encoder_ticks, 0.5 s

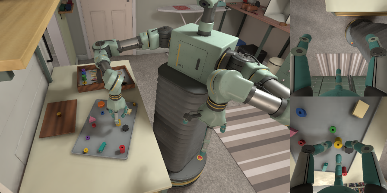R joints 81 35 -91 108 -132 105 111, 468 -144 65, 0 0 -100, -33 94 0, 41, tips 0 -29 147, 24 14 147, -25 14 147. L joints 101 60 -82 129 -118 125 -62, 364 270 240, 0 0 -100, 0 -100 0, 142, tips 0 82 147, 71 -41 147, -71 -41 147. Torso joints 391. Base. Camera 802 388 764, -53 -53 -66, -72 69 3
2970,2445,1014,3271,545,3238,3310,41,0,-29,147,24,14,147,-25,14,147,3202,2730,1117,3519,710,3465,1338,142,0,82,147,71,-41,147,-71,-41,147,391,0,0,2048

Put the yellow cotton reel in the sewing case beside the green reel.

2963,2447,1012,3270,541,3232,3310,41,0,-28,147,25,14,147,-25,14,147,3202,2730,1117,3519,710,3465,1338,142,0,82,147,71,-41,147,-71,-41,147,391,0,0,2048
